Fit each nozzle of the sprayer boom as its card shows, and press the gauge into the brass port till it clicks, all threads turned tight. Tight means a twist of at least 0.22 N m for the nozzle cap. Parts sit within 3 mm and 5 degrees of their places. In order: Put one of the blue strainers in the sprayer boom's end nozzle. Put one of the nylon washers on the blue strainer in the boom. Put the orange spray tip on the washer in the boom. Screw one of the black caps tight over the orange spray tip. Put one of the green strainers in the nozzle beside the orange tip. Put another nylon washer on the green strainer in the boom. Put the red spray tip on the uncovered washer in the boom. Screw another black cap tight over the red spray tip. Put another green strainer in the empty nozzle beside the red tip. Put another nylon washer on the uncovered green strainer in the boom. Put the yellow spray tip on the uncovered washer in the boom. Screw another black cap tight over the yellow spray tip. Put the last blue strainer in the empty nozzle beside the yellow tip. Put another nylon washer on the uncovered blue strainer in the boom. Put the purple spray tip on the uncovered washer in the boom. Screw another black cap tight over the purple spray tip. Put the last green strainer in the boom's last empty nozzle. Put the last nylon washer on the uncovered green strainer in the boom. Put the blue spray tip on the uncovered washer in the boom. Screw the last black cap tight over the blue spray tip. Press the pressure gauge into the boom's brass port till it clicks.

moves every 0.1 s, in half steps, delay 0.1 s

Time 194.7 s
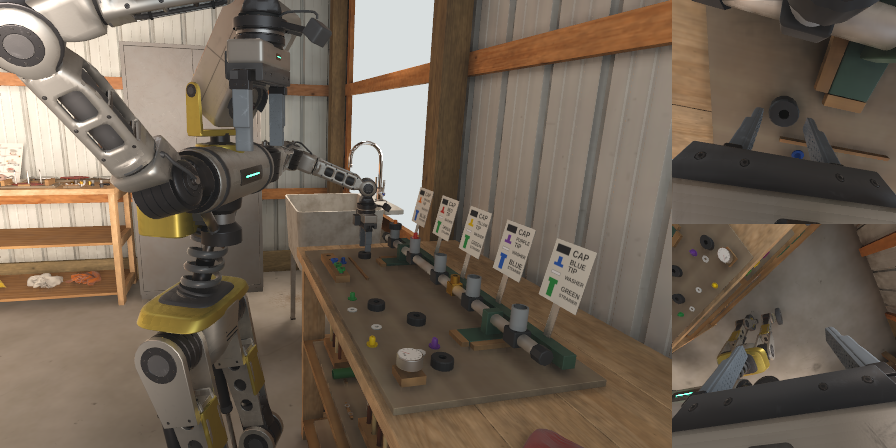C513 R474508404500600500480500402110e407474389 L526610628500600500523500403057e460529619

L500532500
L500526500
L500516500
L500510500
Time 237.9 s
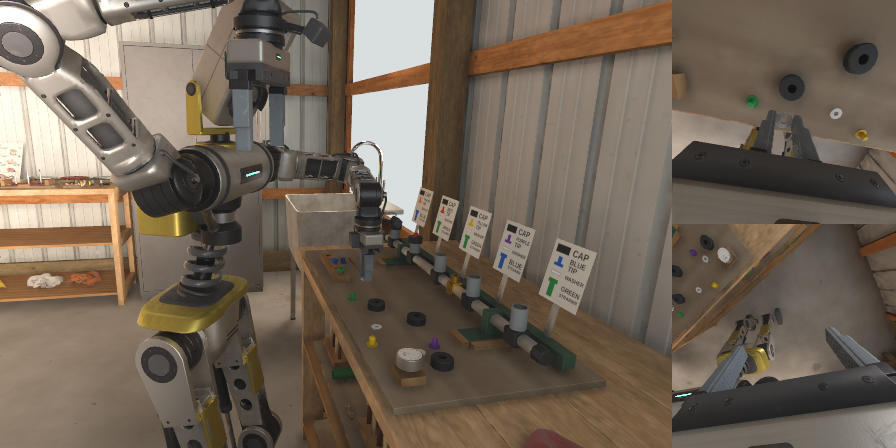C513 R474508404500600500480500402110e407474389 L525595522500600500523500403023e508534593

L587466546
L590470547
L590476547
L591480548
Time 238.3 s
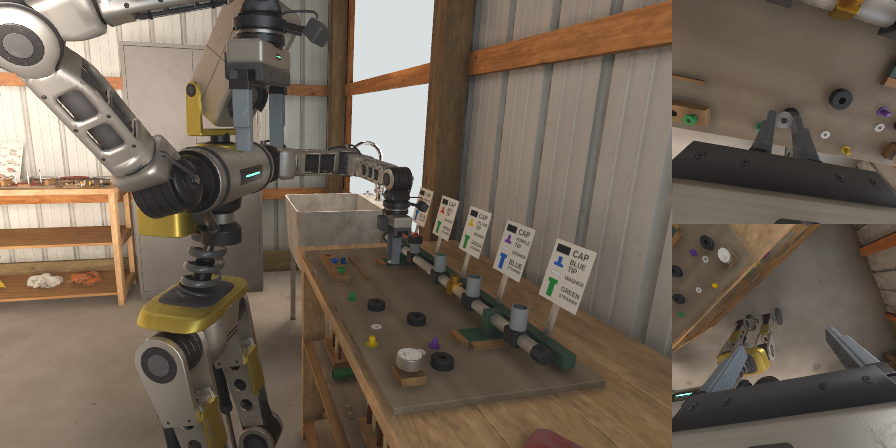C513 R474508404500600500480500402110e407474390 L543588532500600500523500403023e507530594

L591484548
L591488548
L591494548
L582502542
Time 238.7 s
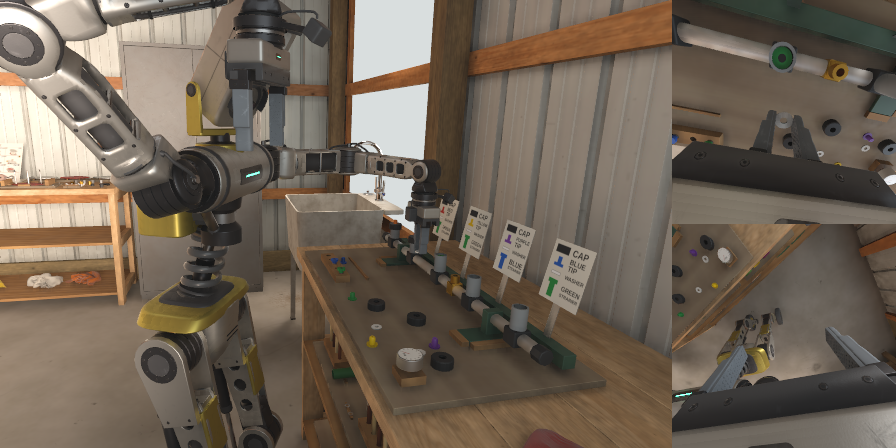C513 R474508404500600500480500402110e407474390 L563585542499600500523500403023e510529590

L562512532
L537520521
L516522508
L504516502e502496499
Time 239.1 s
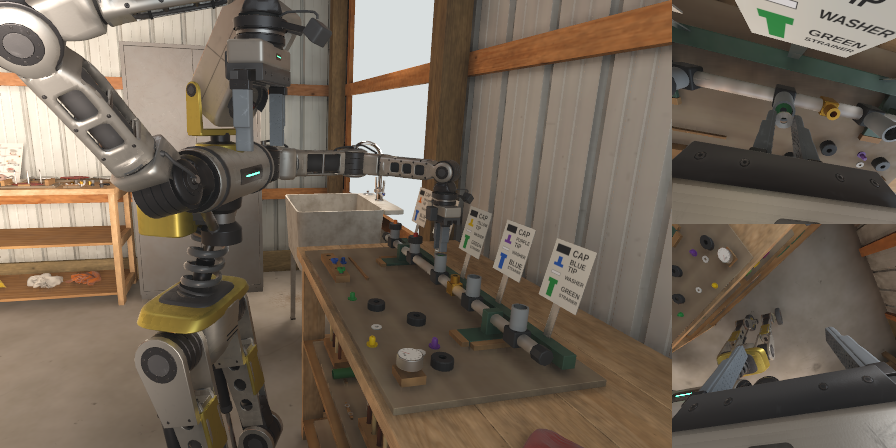C513 R474508404500600500480500402110e407474389 L574587549500600500523500403023e513531586

L500510500e498494501
hold
hold
hold
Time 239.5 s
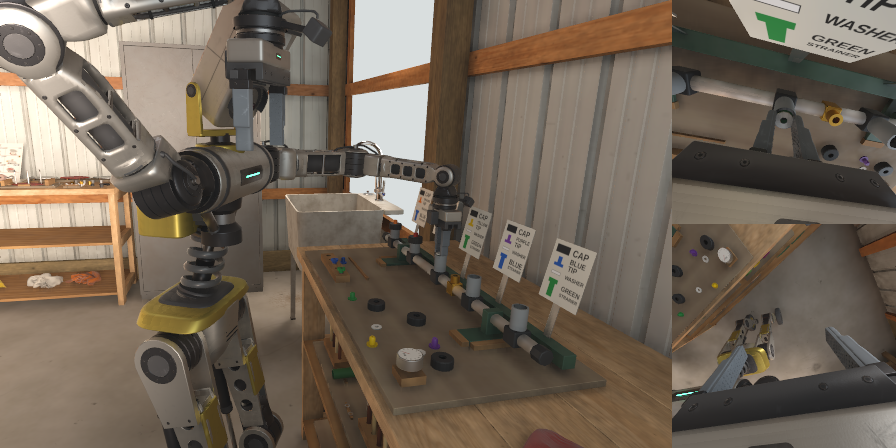C513 R474508404500600500480500402110e407474390 L575589549500600500523500403023e513530586

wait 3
L502500499
L503500498
hold
hold
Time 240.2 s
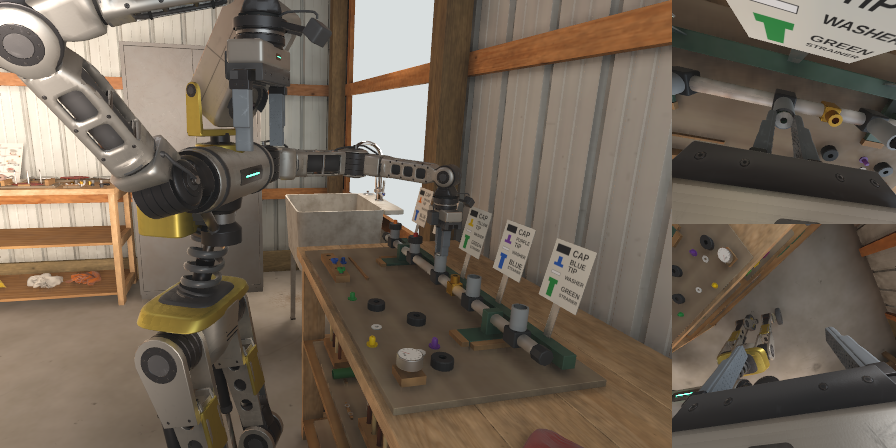C513 R474508404500600500480500402110e407474390 L575589548500600500523500403023e513530586

hold
hold
hold
L500500500500500500511
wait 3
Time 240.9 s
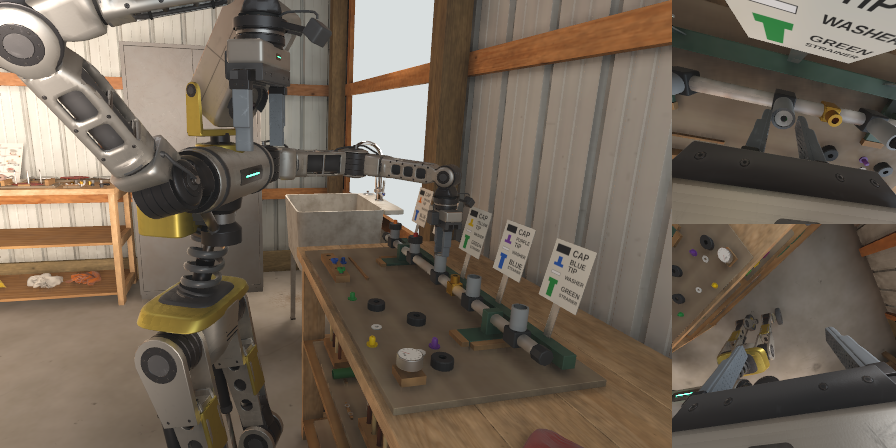C513 R474508404500600500480500402110e407474390 L575589548500600500523500403034e513530586

L498492497
L492478489
L478474469
L460484440
L446494421
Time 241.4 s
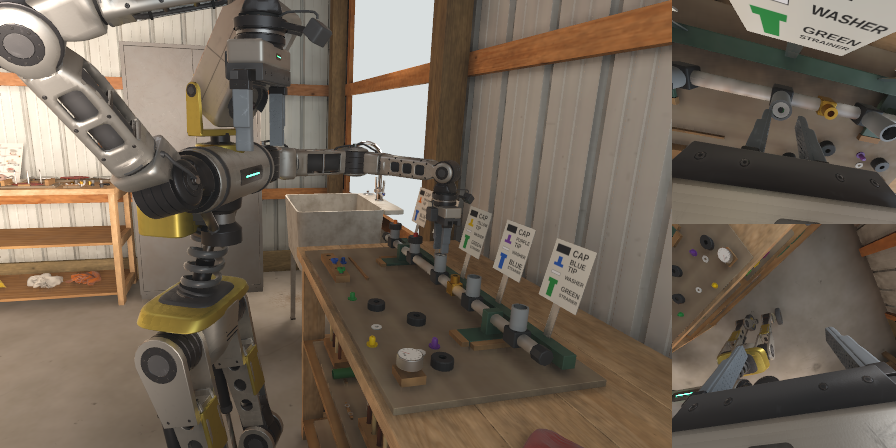C513 R474508404500600500480500402110e407474390 L572585544500600500523500403034e513529586

L441502414
L440506412
L440508412
L440510412e518500467
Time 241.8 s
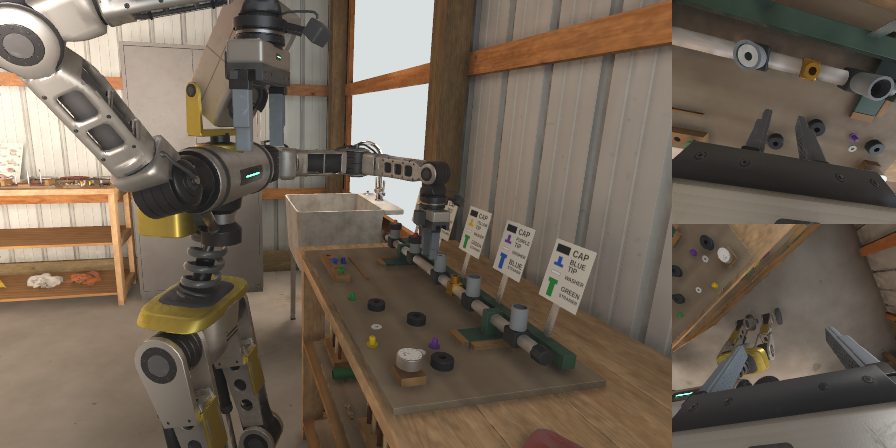C513 R474508404500600500480500402110e407474390 L559586525500600500523500403034e516530582

L440512412e521500458
L440512412e522504452
L440516412e521510451
L441520414e521512443
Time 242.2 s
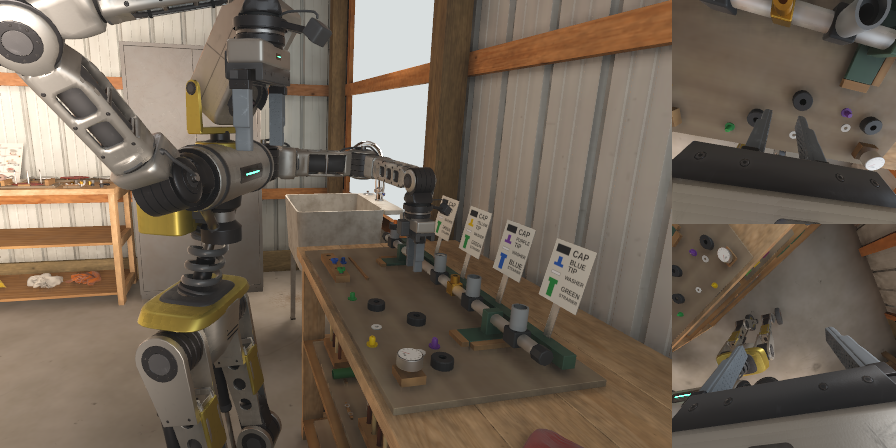C513 R474508404500600500480500402110e407474389 L546588506500600500523500403034e520531572

L441522414e519514437
L441526414e517518431
L443532416e515516428
L445538419e510524424
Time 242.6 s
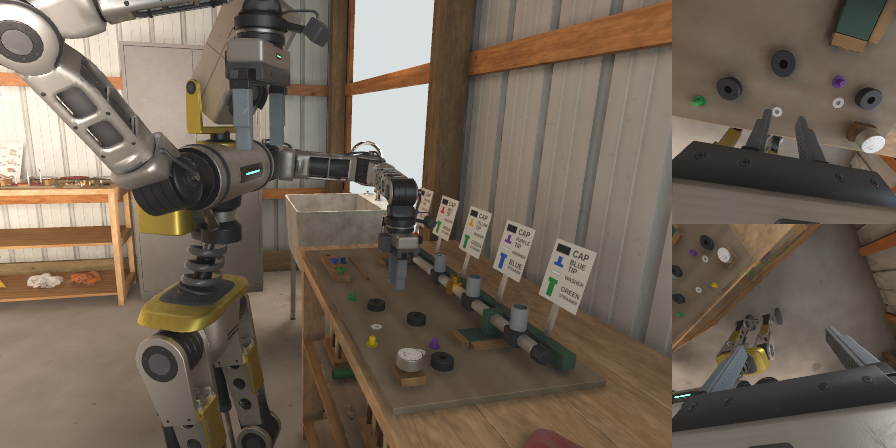C513 R474508404500600500480500402110e407474389 L533594488500600500523500403034e524534557

L449544421e504528423
L456552435
L470558458
L484546477
